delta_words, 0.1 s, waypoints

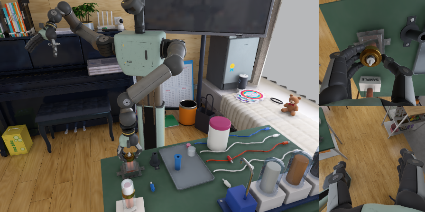R -673 294 1190, -21 73 -65, -97 -24 4, 126, tips 0 -75 145, 23 74 147, 0 74 147, -23 74 147. L -158 732 797, -4 100 1, 100 3 8, 45, tips 0 29 144, 23 -25 146, 0 -33 147, -23 -23 145. Base. Camera 838, -1 48 87, 100 1 0

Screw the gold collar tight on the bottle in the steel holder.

R right 0 tipaway 0 L right 1 cw 15 close 14t500484496i500507498m500516497r500504499 B500500500
